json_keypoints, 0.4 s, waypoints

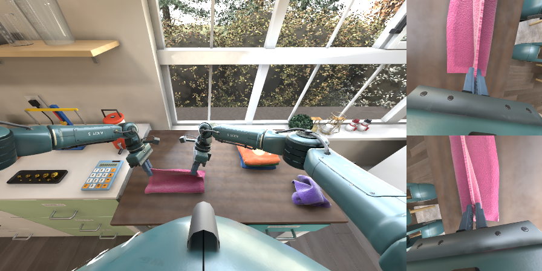R 444 43 851, -31 30 -90, 95 9 -30, 7. L 438 235 848, -32 -28 -91, -95 9 31, 3. Base. Head 0 43. Camera 112 0 1379, 73 0 -68, 0 -100 0
{"right": {"points": [481.5, 7.1, 959.1, 431.2, 42.1, 854.9, 457.4, 44.4, 846.7]}, "left": {"points": [476.8, 268.0, 957.1, 427.4, 235.9, 852.0, 449.4, 233.8, 844.8]}, "base": [0.0, 0.0, 0.000], "head": [0.001, 0.753]}

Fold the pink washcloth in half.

{"right": {"points": [511.3, 8.7, 927.1, 454.7, 41.4, 825.5, 480.9, 44.2, 815.8]}, "left": {"points": [505.6, 268.8, 925.1, 450.0, 237.7, 822.8, 471.6, 235.1, 814.5]}, "base": [-0.1, -0.1, 0.000]}
